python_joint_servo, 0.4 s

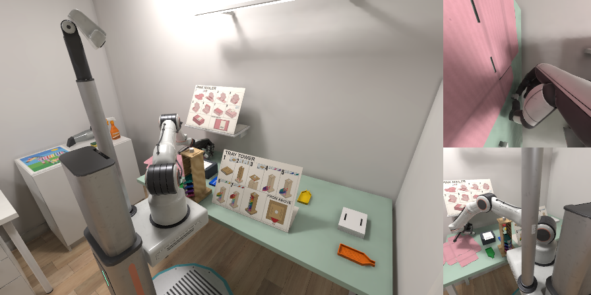R joints -47 65 65 -93 62 40, 722 397 812, 33 -67 -67, 90 43 0, 4, tips 24 47 155, 26 84 157, 9 62 105, -14 57 94, -30 55 85. Torso joints 527. Base. Camera -292 -650 1561, 66 62 -42, 66 -75 -5
arm.servo_j([-0.819, 1.126, 1.129, -1.618, 1.074, 0.692])
arm.gripper.move(0.004)
arm.move_thumb(0.024, 0.047, 0.155)
arm.move_index(0.026, 0.084, 0.157)
arm.move_middle(0.009, 0.062, 0.105)
arm.move_ring(-0.014, 0.057, 0.094)
arm.move_little(-0.030, 0.055, 0.085)
torso.move(0.527)
base.move(0.000, 0.000, 0.000)

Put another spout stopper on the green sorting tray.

arm.servo_j([-0.822, 1.095, 1.153, -1.613, 1.079, 0.682])
arm.gripper.move(0.000)
arm.move_thumb(0.025, 0.052, 0.152)
arm.move_index(0.027, 0.078, 0.154)
arm.move_middle(0.009, 0.061, 0.100)
arm.move_ring(-0.014, 0.057, 0.090)
arm.move_little(-0.030, 0.056, 0.080)
